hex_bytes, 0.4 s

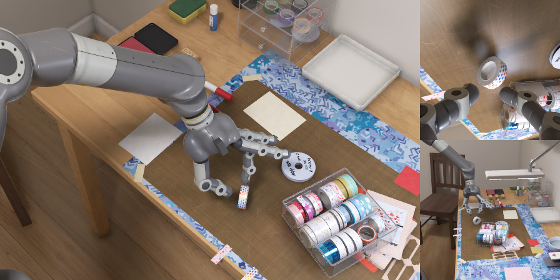R 59 1088 697, 41 88 -24, 81 -23 54, 25, tips 0 -26 176, 30 123 158, 0 22 178, -30 119 162. Camera 1170, 1 80 60, 100 -1 0

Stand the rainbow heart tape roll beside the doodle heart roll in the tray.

7A38557DB934935B10D568008008008008008008008008008007EE80F
